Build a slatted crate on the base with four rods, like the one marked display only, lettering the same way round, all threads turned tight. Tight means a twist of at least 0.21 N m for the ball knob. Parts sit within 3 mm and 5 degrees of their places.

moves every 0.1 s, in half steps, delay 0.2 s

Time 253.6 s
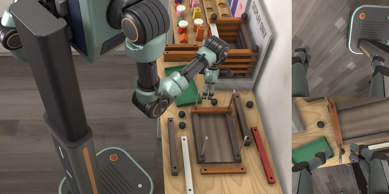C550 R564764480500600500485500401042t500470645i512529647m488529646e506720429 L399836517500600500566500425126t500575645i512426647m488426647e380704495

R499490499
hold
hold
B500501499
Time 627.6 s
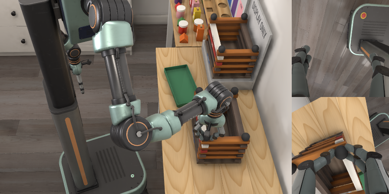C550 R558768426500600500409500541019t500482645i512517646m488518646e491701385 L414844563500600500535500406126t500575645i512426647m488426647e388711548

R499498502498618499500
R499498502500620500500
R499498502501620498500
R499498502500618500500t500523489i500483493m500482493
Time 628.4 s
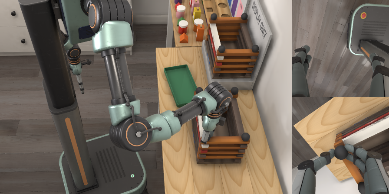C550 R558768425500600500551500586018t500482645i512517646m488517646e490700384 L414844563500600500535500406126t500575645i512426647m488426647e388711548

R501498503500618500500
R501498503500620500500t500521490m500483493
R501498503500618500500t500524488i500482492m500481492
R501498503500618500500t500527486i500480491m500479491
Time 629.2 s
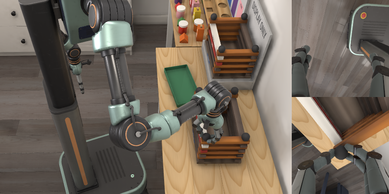C550 R558768426500600500579500439018t500482645i512517646m488517646e490701385 L414844563500600500535500406126t500575645i512426647m488426647e388711548

R502498501500618500500t500523489i500483493m500482493
R502498501500620500500t500520491i500485494m500484494
R502498501500620500500t500522489i500483493m500482493
R502498501500622500500t500520491i500485494m500484494
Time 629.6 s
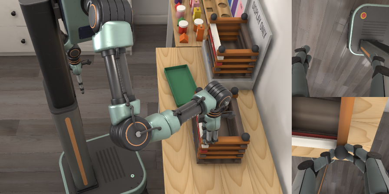C550 R558768426500600500496500400018t500482645i512517646m488517646e490702386 L414844563500600500535500406126t500575645i512426647m488426647e388711548

R502498501501596498500
R500498500501552498500
Rt500521491i500484494m500483494
Rt500524488i500482492m500481492
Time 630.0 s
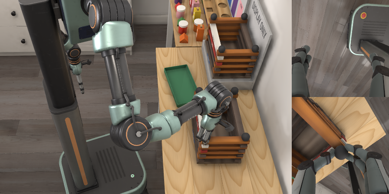C550 R558768426500600500434500425018t500482645i512517646m488518646e490702386 L414844563500600500535500406126t500575645i512426647m488426647e388711548

Rt500520491i500485494m500484494
Rt500510496i500492497m500492497
Rt500499500i500499500m500499500
Rt500499500i500501500m500501500
Rt500498500i500503500m500502500
Rt500497500i500504500m500504500
Rt500496500i500505500m500505500
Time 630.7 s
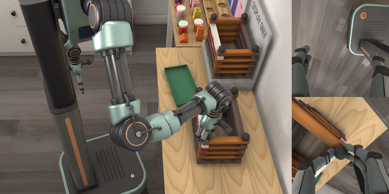C550 R558768426501600500429501430023t500479645i512519646m488520647e490701385 L414844563500600500535500406126t500575645i512426647m488426647e388711548

Rm500505500
R499498502t500498500m500502500
R499498502500474500500
R499498502500430500500t500499500
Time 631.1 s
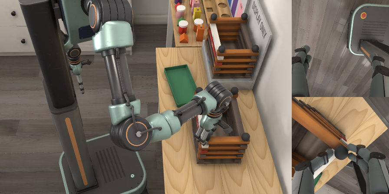C550 R558768426501600500429501430032t500475645i512524646m488525647e490701385 L414844563500600500535500406126t500575645i512426647m488426647e388711548

R499498502500396500500
R496498503500382500500
R496498503498382499500
R497500501498382499500
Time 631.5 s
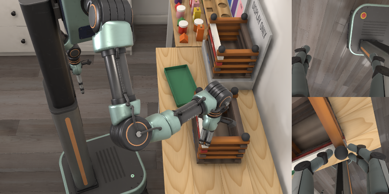C550 R558768426500600500474500403033t500475645i512524646m488525647e490701385 L414844563500600500535500406126t500575645i512426647m488426647e388711548

R497500501500380500500
R498500499500378500500
R498498499500380500500
R498498499500380500500
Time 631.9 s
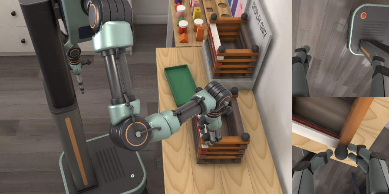C550 R558768426500600500554500416033t500475645i512524646m488525647e490701385 L414844563500600500535500406126t500575645i512426647m488426647e388711548

R500498500500382500500
R500498500500380500500
R500498500500380500500
R500498500498382499500
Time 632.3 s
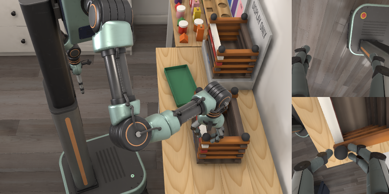C550 R558768426500600500599500486033t500475645i512524646m488525647e490701385 L414844563500600500535500406126t500575645i512426647m488426647e388711548

R500498500498378499500
R500498500500378500500
R500498500500378500500
R500498500500382500500
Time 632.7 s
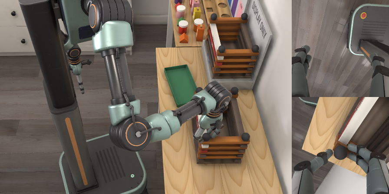C550 R558768426500600500569500573033t500475645i512524646m488525647e490701385 L414844563500600500535500406126t500575645i512426647m488426647e388711548

R500498500500382500500
R502500501500382500500
R502500501500382500500
R501498503498382499500
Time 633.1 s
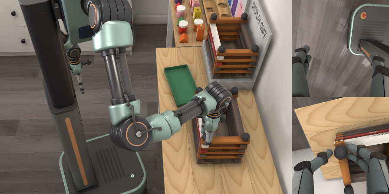C550 R558768425500600500501500600033t500475645i512524646m488525647e490700384 L414844563500600500535500406126t500575645i512426647m488426647e388711548

R499498502498380499500
R499498502500382500500
R499498502500380500500
R501498503500380500500
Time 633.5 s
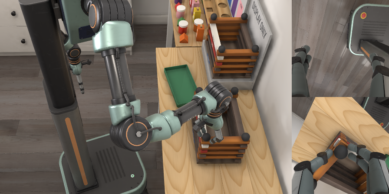C550 R558768426501600500427501568033t500475645i512524646m488525647e490701385 L414844563500600500535500406126t500575645i512426647m488426647e388711548

R501500503500378500500
R499500502500382500500
R499498502500408500500
R499498502500450500500
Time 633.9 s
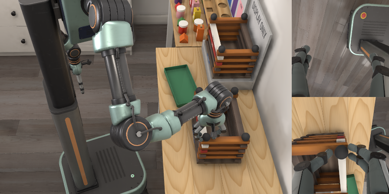C550 R559768426500600500401500490033t500475645i512524646m488525647e491701385 L414844563500600500535500406126t500575645i512426647m488426647e388711548

hold
hold
hold
Rt500508500i500492500m500492500
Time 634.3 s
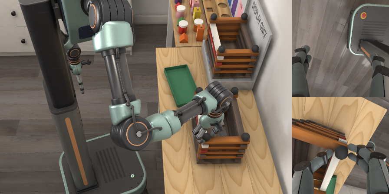C550 R559768426500600500409500459033t500475645i512524646m488525647e491701386 L414844563500600500535500406126t500575645i512426647m488426647e388711548

Rt500503500i500498500m500497500
Rt500512496i500491497m500490497
Rt500520491i500484494m500484494
Rt500523489i500481493m500482493
Rt500523489i500481493m500482493
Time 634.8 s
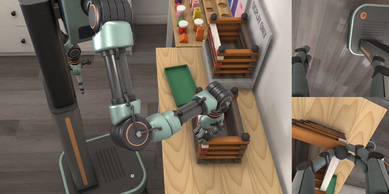C550 R558768426500600500409500459022t500481644i512520646m488519646e491701386 L414844563500600500535500406126t500575645i512426647m488426647e388711548

R498496499498524499500t500523489i500480493m500482493
R498496499498570499500t500524489
R498496499500604500500t500524488i500480492m500481492
R498496499500616500500t500526487i500478491m500480492
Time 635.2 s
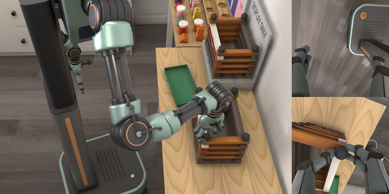C550 R558768426500600500404500471019t500482644i512519646m488517645e490701386 L414844563500600500535500406126t500575645i512426647m488426647e388711548

R498496499500620500500
R498496499500618500500
R497496501500620500500
R497496501498618499500
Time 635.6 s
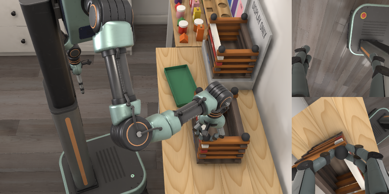C550 R558768425500600500419500559019t500482644i512519646m488517645e491701385 L414844563500600500535500406126t500575645i512426647m488426647e388711548

R497496501498620499500
R497496501500618500500
R497496501501622498500
R496496503498620499500
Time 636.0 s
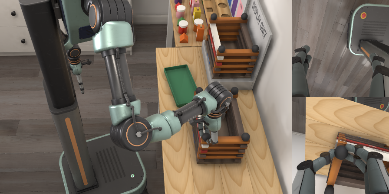C550 R558768425500600500480500598019t500482644i512519646m488517645e490701385 L414844563500600500535500406126t500575645i512426647m488426647e388711548

R496496503498620499500
R498496504500618500500
R498496504500620500500
R498496504500620500500
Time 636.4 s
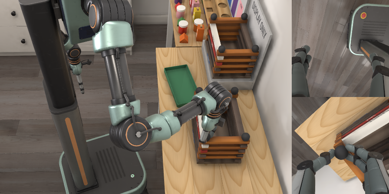C550 R558768425500600500568500573019t500482644i512519646m488517645e490701385 L414844563500600500535500406126t500575645i512426647m488426647e388711548

R498496504500618500500
R501496503500620500500
R501496503500620500500
R501496503498620499500
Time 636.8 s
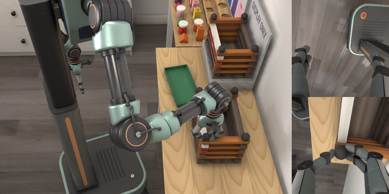C550 R557768426500600500600500509019t500482644i512519646m488517645e490701385 L414844563500600500535500406126t500575645i512426647m488426647e388711548

R500496504498622499500
R501496503500622500500
R501496503500618500500
R501496503500618500500
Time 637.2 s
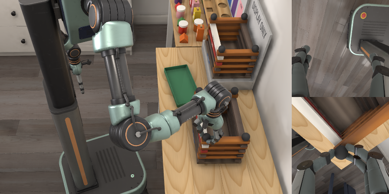C550 R558768426500600499572499430019t500482644i512519646m488517646e490701386 L414844563500600500535500406126t500575645i512426647m488426647e388711548

R499496502500618500500
R499496502501620498500
R500496500500618500500
R500496500500620500500
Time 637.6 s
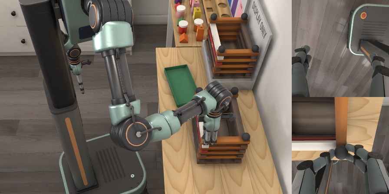C550 R558768426500600500496500400019t500482644i512519646m488517646e490702386 L414844563500600500535500406126t500575645i512426647m488426647e388711548

R500496500500594500500
R497496501500548500500
R497496501500516500500
hold
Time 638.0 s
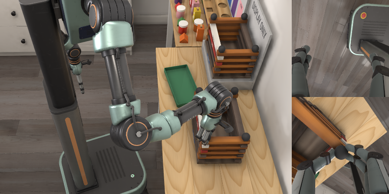C550 R558769426500600500431500428019t500482644i512519646m488517646e490702386 L414844563500600500535500406126t500575645i512426647m488426647e388711548

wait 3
Rt500520491i500483493m500485494
Rt500507497i500494498m500495498
Rt500499500i500501500m500501500
Rt500498500i500502500m500502500
Rt500498500i500503500m500503500
hold
Rt500499500
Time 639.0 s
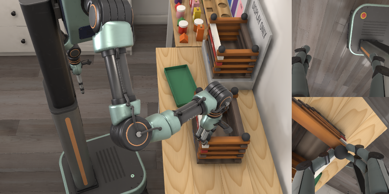C550 R558768426500600500429500430025t500478644i512521646m488520646e490701386 L414844563500600500535500406126t500575645i512426647m488426647e388711548

hold
R499500502500492500500m500502500
R499498502500452500500t500499500i500501500m500503500
R499498502500408500500t500498501i500502501m500503501
R499498502500384500500t500498501
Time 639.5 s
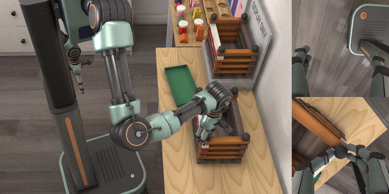C550 R558768426500600500432500426027t500478644i512522646m488522646e490702386 L414844563500600500535500406126t500575645i512426647m488426647e388711548

R497500501500380500500t500498501
R497498501500380500500
R497498501500380500500t500499500
R497498501500382500500
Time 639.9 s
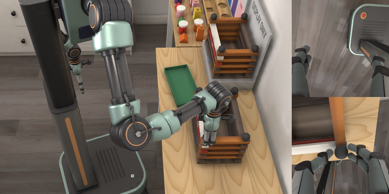C550 R558768426500600500518500402032t500475646i512524647m488524647e490702386 L414844563500600500535500406126t500575645i512426647m488426647e388711548

R498498499500380500500
R498498499500378500500
R498498499500380500500
R500498500500378500500
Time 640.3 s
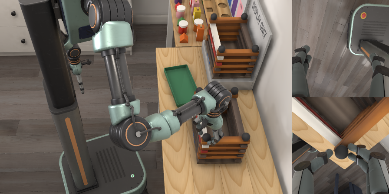C550 R558768426500600500579500439032t500475645i512524647m488524647e490701385 L414844563500600500535500406126t500575645i512426647m488426647e388711548

R500498500500382500500
R500500500500380500500
R500500500500380500500
R500498500500380500500
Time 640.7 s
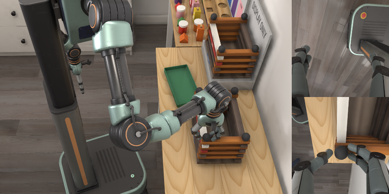C550 R558768426500600500595500530033t500475645i512524647m488524647e490701385 L414844563500600500535500406126t500575645i512426647m488426647e388711548

R500498500500388500500
R500498500500428500500
R500498500500472500500
hold
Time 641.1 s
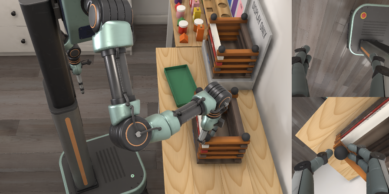C550 R558768425500600500551500586033t500475645i512524647m488524647e490700385 L414844563500600500535500406126t500575645i512426647m488426647e388711548

hold
Rt500504500i500495500m500496500
Rt500510500i500494500m500495500
R500498500499500502500t500505500i500494500m500495500
Rt500505500i500494500m500495500
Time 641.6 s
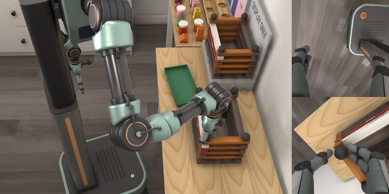C550 R558768425500600500549500587031t500475645i512523647m488523647e490700384 L414844563500600500535500406126t500575645i512426647m488426647e388711548

Rt500506498i500496498m500495498
R499500502t500518493i500488495m500487495
Rt500527486i500480491m500480491
R499498502500508500500t500529485i500479491m500478491
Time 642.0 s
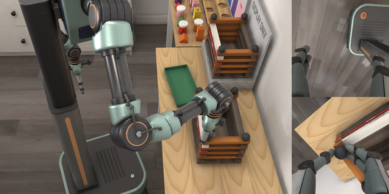C550 R558768425500600500549500587022t500480646i512518647m488520647e491701385 L414844563500600500535500406126t500575645i512426647m488426647e388711548

R499498502498548499500t500529485i500478491m500478491
R498498504498590499500
R498496504500612500500t500528485
R499498502501622498500m500477491
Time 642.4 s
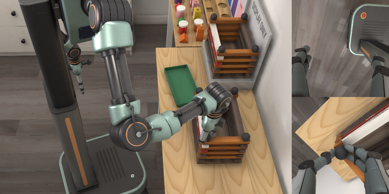C550 R558768425500600500560501580018t500483645i512517646m488518646e490701385 L414844563500600500535500406126t500575645i512426647m488426647e388711548

R499498502498622499500
R499496502498620499500
R501496503500620500500
R501498503500622500500
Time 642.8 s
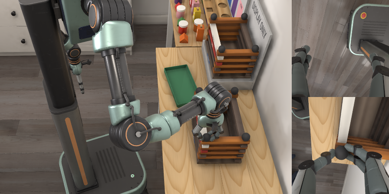C550 R558768426500600500599500510018t500483645i512517646m488518646e490701385 L414844563500600500535500406126t500575645i512426647m488426647e388711548

R500498500500620500500
R500496500500622500500
R500496500500622500500
R500496500500616500500
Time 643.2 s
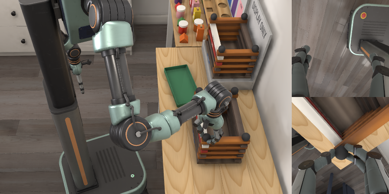C550 R558768426500600500573500432018t500483645i512517646m488518646e490702386 L414844563500600500535500406126t500575645i512426647m488426647e388711548

R498496499498582499500
R497498501500546500500
R497498501500524500500
R498498499500514500500
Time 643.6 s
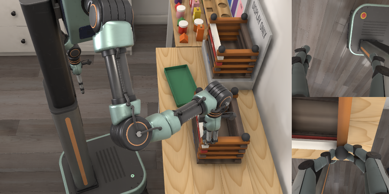C550 R558768426500600500508500400018t500483645i512516646m488519646e490702386 L414844563500600500535500406126t500575645i512426647m488426647e388711548

hold
Rt500527486i500480492m500477490
hold
hold
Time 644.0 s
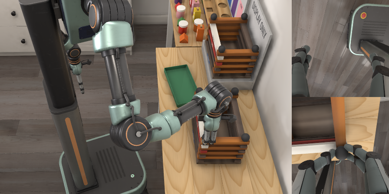C550 R558768426500600500497500400018t500483645i512516646m488519647e490702386 L414844563500600500535500406126t500575645i512426647m488426647e388711548

Rt500514494i500490496m500488496
Rt500501500i500499500m500499500
R497498501t500499500i500502500m500501500
Rt500498500i500503500m500502500
Rt500497500i500504500m500503500
R497498501t500494500i500508500m500506500
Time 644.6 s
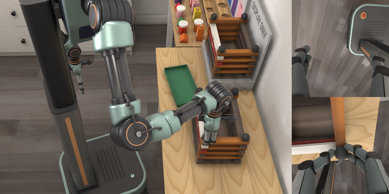C550 R558768426500600500497500400022t500480646i512517647m488521647e490702386 L414844563500600500535500406126t500575645i512426647m488426647e388711548

Rt500494500i500508500
Rm500503500
Ri500502500
hold
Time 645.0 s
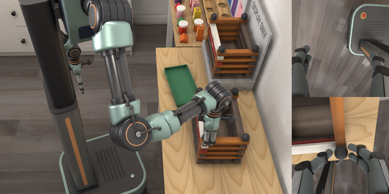C550 R558768426500600500496500400036t500473646i512526647m488526647e490701386 L414844563500600500535500406126t500575645i512426647m488426647e388711548

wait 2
R499482502t500493500i500506500m500507500
R496464503500498500500
R483458507500490500500
R470462511500478500500
